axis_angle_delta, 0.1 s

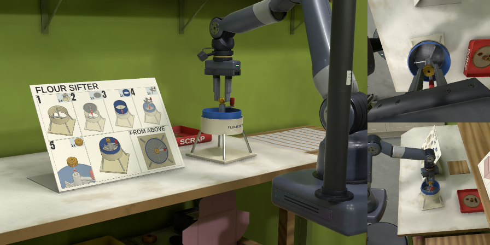R 512 99 198, 0 -1 -100, 91 41 -1, 28. Base. Camera -968 1071 408, 86 -48 -16, -49 -87 1

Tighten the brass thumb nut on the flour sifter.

position: 0.0 -0.1 -0.1; rotation: 0.00 -0.02 -1.00 27.2; gripper: 0.0
base: 0.0 0.0 0.0
